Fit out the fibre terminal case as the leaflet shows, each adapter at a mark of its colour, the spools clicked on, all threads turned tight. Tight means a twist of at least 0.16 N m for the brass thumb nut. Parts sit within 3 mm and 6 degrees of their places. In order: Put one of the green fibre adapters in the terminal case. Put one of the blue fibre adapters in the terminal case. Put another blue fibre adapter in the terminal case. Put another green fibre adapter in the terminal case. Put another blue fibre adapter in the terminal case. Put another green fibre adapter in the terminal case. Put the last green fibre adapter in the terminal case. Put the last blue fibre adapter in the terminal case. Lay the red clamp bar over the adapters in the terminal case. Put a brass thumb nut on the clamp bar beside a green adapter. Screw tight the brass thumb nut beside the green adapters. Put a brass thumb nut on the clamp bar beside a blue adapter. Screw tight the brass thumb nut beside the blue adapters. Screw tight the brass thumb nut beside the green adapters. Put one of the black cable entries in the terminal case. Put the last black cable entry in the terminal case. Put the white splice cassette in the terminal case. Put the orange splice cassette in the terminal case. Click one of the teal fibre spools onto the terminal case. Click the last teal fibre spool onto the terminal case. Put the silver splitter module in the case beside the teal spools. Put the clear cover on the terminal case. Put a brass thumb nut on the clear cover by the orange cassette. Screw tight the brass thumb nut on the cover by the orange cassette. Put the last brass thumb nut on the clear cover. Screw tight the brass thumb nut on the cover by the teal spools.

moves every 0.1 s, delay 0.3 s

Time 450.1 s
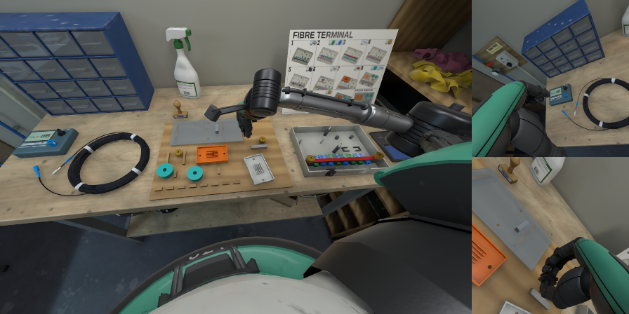C555 R508589338513599503473501596015t515532624i523561625m507563625r490543556l478542551e593553304 L382515278500600500548500412096t515512623i521394624m504394625r487393622l472396602e375524198 E482552

Rr500499502l500499502 B499496439
B499497451
Rr500500501 B500498464
R499499499 B500499480
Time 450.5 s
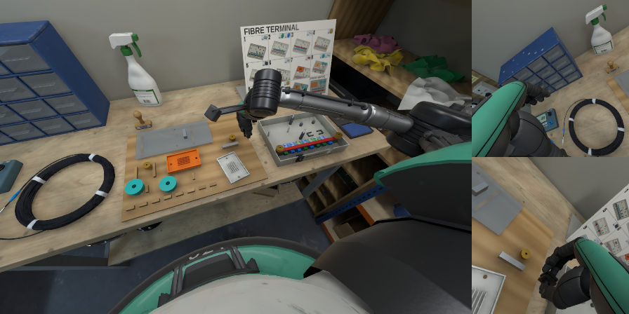C555 R508589338513599503473501596016t515531624i523562625m507564626r490542558l479541553e593553304 L382515278500600500548500412096t515512623i521394624m504394625r487393622l472396602e375524198 E482552

hold
hold
hold
hold
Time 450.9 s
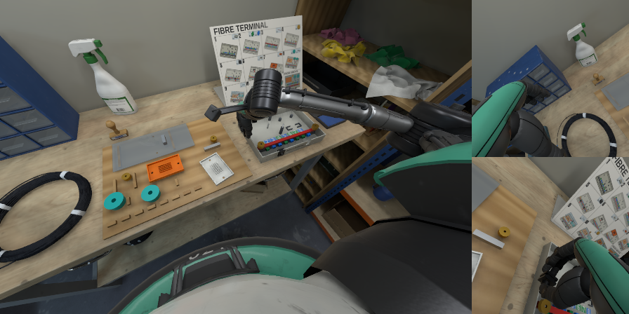C555 R508589338513599503473501596017t515531624i523562625m507564626r490542559l478540554e593553303 L382515278500600500548500412096t515512623i521394624m504394625r487393622l472396602e375524199 E482552

hold
hold
hold
R513502504500498499500
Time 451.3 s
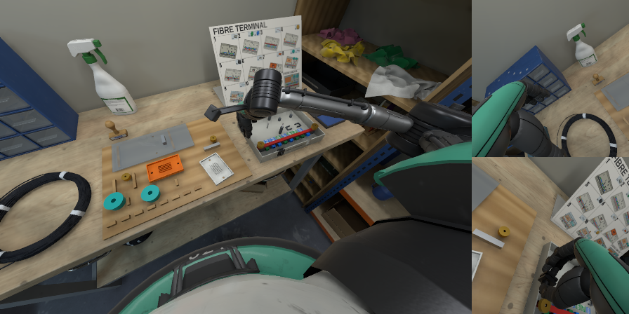C555 R508589338513599503473501596017t515531624i523562625m507564626r490542559l478540554e593553304 L382515278500600500548500412096t515512623i521394624m504394625r487393622l472396602e375524198 E482552

R527504509500495498500
R541505512501493498500
R548506512501492498500
R552507511501491497500m499495498
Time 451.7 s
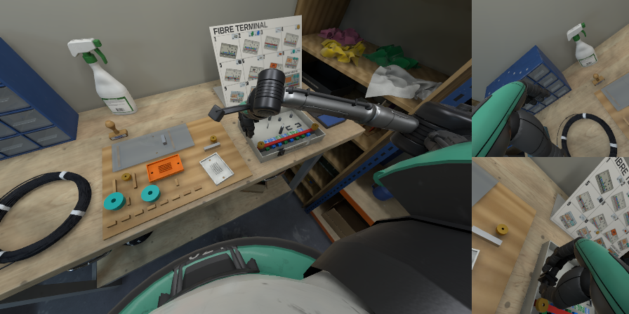C555 R510589339514599503472501596017t515531624i523562625m507564626r490542559l478540554e595552303 L382515278500600500548500412096t515512623i521394624m504394625r487393622l472396602e376524198 E482552

R553507508501491497500t500506499
R553507504502491497500i500499500m499494498r500500499
R553507501502491497500l501501499
R553507499502491497500m500495498
